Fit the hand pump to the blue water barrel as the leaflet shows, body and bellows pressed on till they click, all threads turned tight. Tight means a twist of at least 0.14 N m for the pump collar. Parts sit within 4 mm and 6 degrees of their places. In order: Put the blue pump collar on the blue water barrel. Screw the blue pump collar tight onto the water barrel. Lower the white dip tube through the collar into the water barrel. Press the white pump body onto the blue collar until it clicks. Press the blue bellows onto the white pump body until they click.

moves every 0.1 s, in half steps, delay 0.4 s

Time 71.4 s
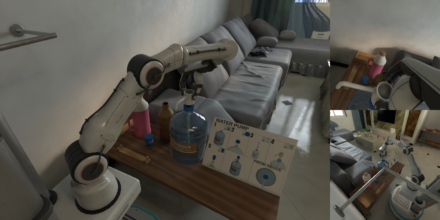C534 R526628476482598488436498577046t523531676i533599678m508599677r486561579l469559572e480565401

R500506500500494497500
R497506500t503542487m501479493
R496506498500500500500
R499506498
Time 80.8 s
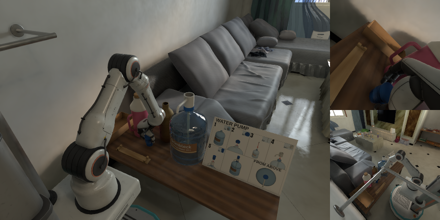C534 R463723500514598515428500569056t521526677i534603678m509604678r486557593l470555585e458570425

Rt499500500i500498500m500494500
Rt500508499i500496499m500496499l501500499
Rt502526494i498488496m499490495r500500497l501501497
Rt504542488i498482494m499484493r500500496l501501496
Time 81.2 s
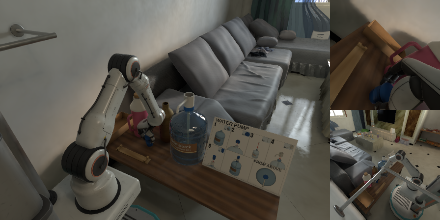C534 R463723500515598515428500569046t521530677i534596678m509598678r486557593l470555585e458570425

Rt504544486i497480494m499481492r500500496
Rt504544485i497478493m500480492r500500496l501501496
Rt504543486r500500496
Rr500501496l501501497
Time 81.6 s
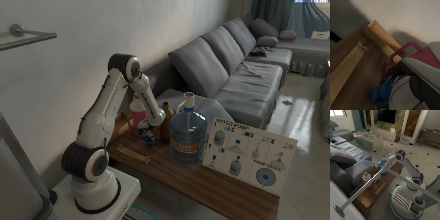C534 R463723500515598515428500569042t521531676i534594678m509596678r486557592l470556583e458570425

Rr500501496l500501497
hold
Rr499501496l500501497
R499496498
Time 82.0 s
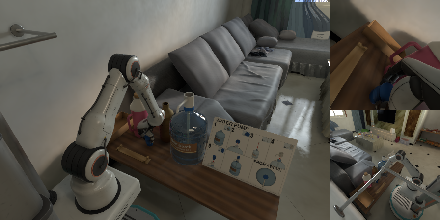C534 R463723500515598515428500569041t521533676i534594678m509596677r486557587l470557579e458570425

R499484498r499501497l500501497
R500468497
R504442495501502502500r500502498l500501498
R506420491501506502500
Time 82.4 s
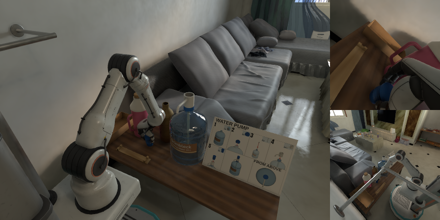C534 R463723500515598515428500569041t521533676i534594678m509596677r486558583l470558575e458570425

R508398487500510500500
R513386484497514500500
R518382480498516501500
R521384481498516501500
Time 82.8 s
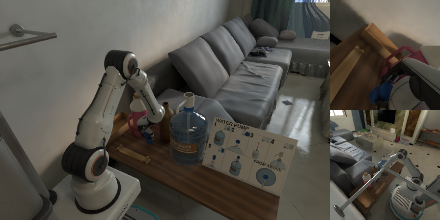C534 R463714499514598516429499570041t521533676i534594678m509596677r486560580l469559573e457565421

R522386480497518502500
R525384480496520501500
R528382481497520500500
R531384481498520501500
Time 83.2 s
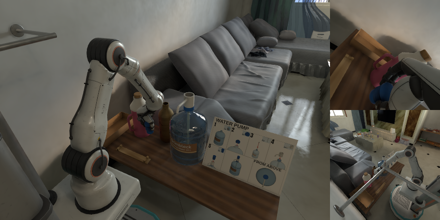C534 R466689496516598515436499577041t521533676i534594678m509596677r486560580l469560572e450551405

R535384483497520502500
R539384483496522501500
R542386483497522500500
R545388484497522500500
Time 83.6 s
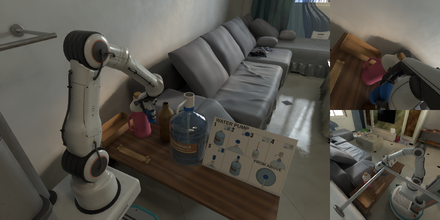C534 R472665492517598511448499585041t521533676i534594678m509596677r486560580l469560572e442542388

R549390483498520501500
R555394481498520501500
R562398481497520500500
R572402481497518500500
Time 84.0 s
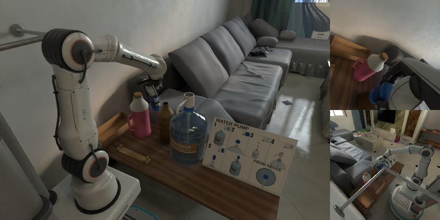C534 R480640488518598508462499593041t521533676i534594678m509596677r486560580l469560572e435538375

R584414480497518500500
R594430478498516501500
R602454475498514501500
R608474476497512500500
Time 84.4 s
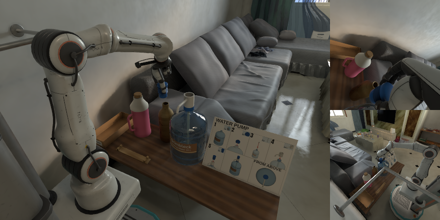C534 R492618484518598505476500597041t521533676i534594678m509596677r486560580l469560572e432537369

R588500480499508498500
R563518485
R536522489
R517518493499500498500
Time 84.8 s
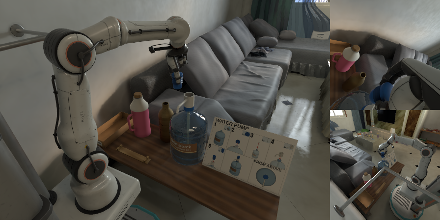C534 R513605479517599502487500599041t521533676i534594678m509596677r486560580l469560572e437538372

R505510497
hold
hold
hold
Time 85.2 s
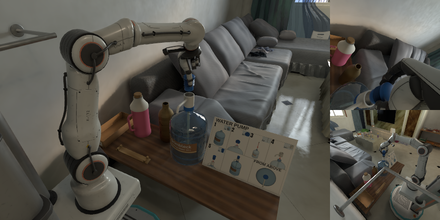C534 R525608476517599501489501599041t521533676i534594678m509596677r486560580l469560572e444539377

R497502500
R497508500
R497516500
R496520498502500499500
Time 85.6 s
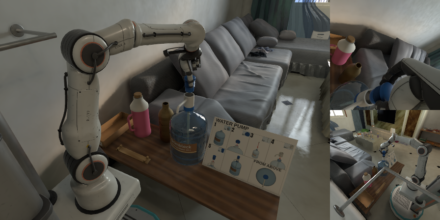C534 R526609476517598501489501599041t521533676i534594678m509596677r486560580l469560572e445539377

R496518498
R499510498
hold
hold
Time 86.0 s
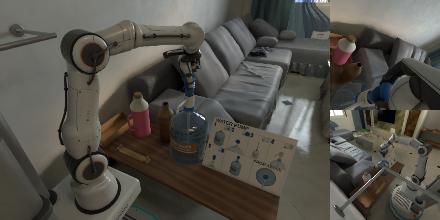C534 R526612476518598501489501599041t521533676i534594678m509596677r486560580l469560572e445539377

hold
R500500497
R500504497
R499506498
R499508498
R499510498
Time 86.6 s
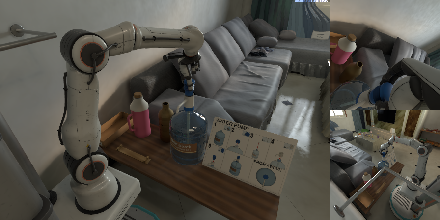C534 R525614476518598501489501599041t521533676i534594678m509596677r486560580l469560572e444539377

R499510498
R499508498
R499508498
R499510498
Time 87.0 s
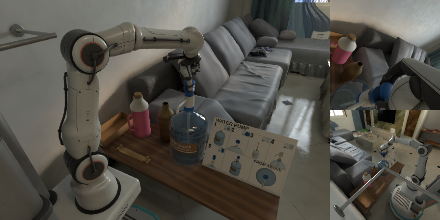C534 R525616476518598501489501599041t521533676i534594678m509596677r486560580l469560572e444539377

R499510498t505543485m499480493r499501499
R499510498
R499508498
R499508498
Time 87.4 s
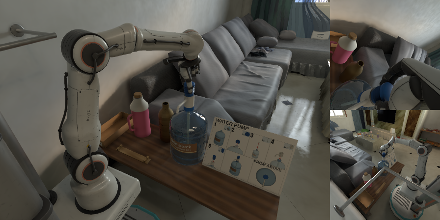C534 R525618476518598501489501599041t521533676i534594678m509596677r486560580l469560572e445539377

hold
R499498498
hold
hold
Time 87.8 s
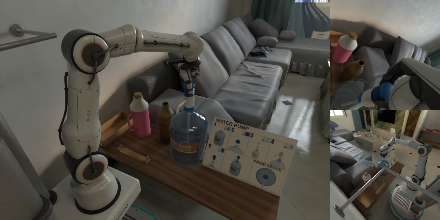C534 R525620476518598502489500599041t522533676i534594678m509596678r485561579l469560572e445539377

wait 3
R500506497
R500512497
R499522498
R499532498
R500536497
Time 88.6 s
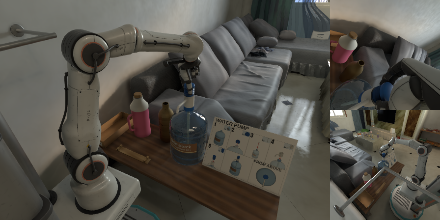C534 R525620476518598501489500599041t522533676i534594678m509596678r485561579l469560572e445539377

R500538497
R500540497
R499538498
R500530497
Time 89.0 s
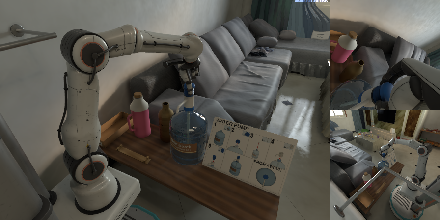C534 R525620476519598502490500599041t521533676i534594678m509596677r485561579l469560572e445539377

R500524497
R500518497
R500512497
hold
hold
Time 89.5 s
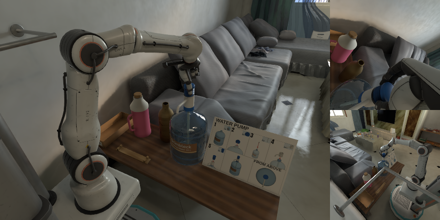C534 R525621476519598502490500599041t521533676i534594678m509595677r485561579l469560572e445539377

R500508497
R500502497
R500498497t504543486m499480492
R499496498
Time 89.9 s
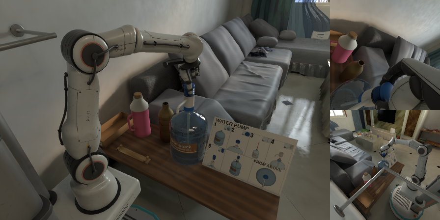C534 R525620476518598502490500599041t521533676i534594678m509596677r485561579l469560572e445540377

R499494498
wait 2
R500498497t502522495i499489497m500489496
Rt499500500i500499500m500499500
Rt500499500i500501500m500501500
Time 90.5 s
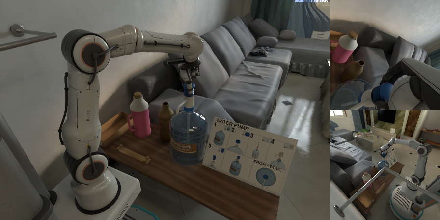C534 R525620476518598502489500599041t521533676i534594678m508596677r485561579l469560572e445540377

Rt500499500i500502500m500502500
Rt500499500i500502500m500502500
Rt500498500i499502500m500502500
R499498498t500493500i499510500m500508500r500498505l501498504
Rt500490500i499518499m500513500l500498504
Rt500486500i500519499m500517500r500498510l501497508
Rt500485500i500517500m500517500r500499507l500499505
R499498498t500485500i500514500m500516500l500500504
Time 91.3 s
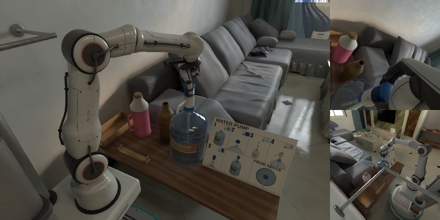C534 R526620476518598501489500599047t521529676i534597678m508599678r485561579l469560572e445539377

R499494498t500491500r500500503l501500502
R499484498i500504500r500500503l501500502
R498468497r500500503l501500502
R494440492l500500502
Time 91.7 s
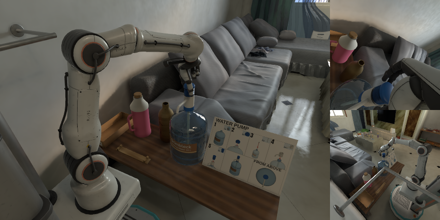C534 R526620476518598501489501599081t521515676i533618678m508617678r486558588l469556580e445539377

R489418484r500499502
R473414468l501499501
R460422453l501499501
R449438438
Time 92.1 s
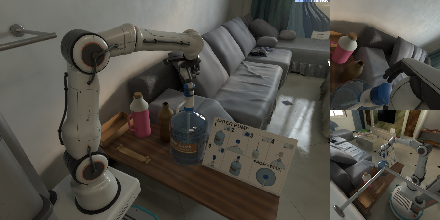C534 R525617476518598501489501599100t521506676i533627678m508627678r486558592l469557582e444539377

R440454427
R440472427
R448484436
R462494453
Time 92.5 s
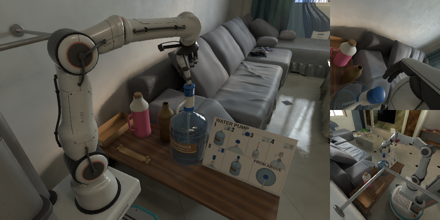C534 R520600470519598502489500599100t521506676i533627678m508627678r486557594l470556584e437537371

R475498471
R488500486
hold
hold
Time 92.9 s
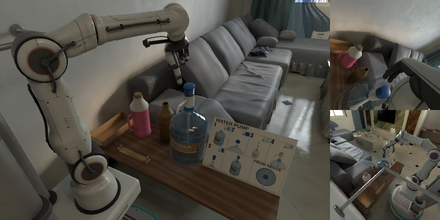C534 R508592455519598503489499599100t521506676i533627678m508627678r486557594l470556584e423537359

hold
hold
hold
R502502499
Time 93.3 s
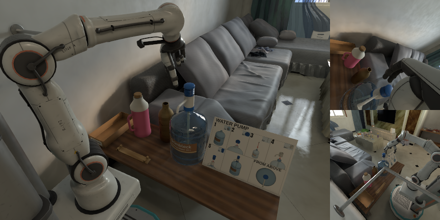C534 R505592451518598502489500599100t521506676i533627678m508627678r486557594l470556584e419537357

hold
hold
hold
hold
hold
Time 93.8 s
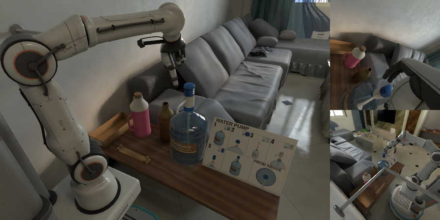C534 R505592451518598501489501599100t521506676i533627678m508627678r486557594l470556584e420537357

hold
hold
hold
hold
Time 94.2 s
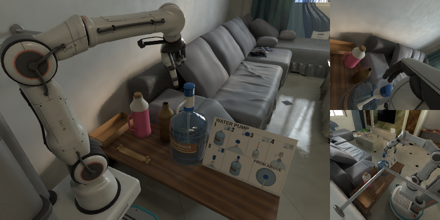C534 R505592451518598501489501599100t521506676i533627678m508627678r486557594l470556584e420537357

hold
hold
hold
hold
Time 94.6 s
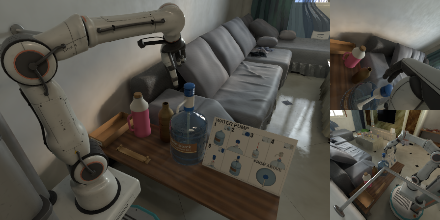C534 R505592451518598501489501599100t521506676i533627678m508627678r486557594l470556584e420537357

done
